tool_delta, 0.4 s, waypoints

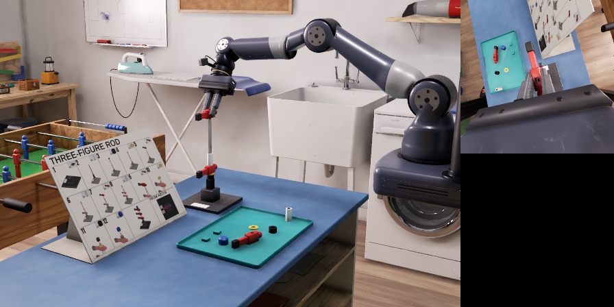R -68 355 1832, -28 84 -47, -86 0 51, 18. Base. Camera 1407, 0 26 97, 100 0 0

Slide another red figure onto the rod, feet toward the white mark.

R494500508500500500492 B500500500
